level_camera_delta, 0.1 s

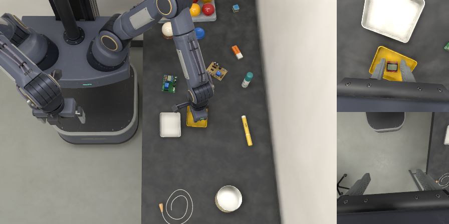R -293 1105 387, 0 100 0, 100 0 1, 110. L 142 1377 506, 0 100 0, -27 0 96, 35. Camera 2182, 3 94 35, 100 -3 0

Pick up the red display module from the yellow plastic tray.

R500500500500500500500 L500505500
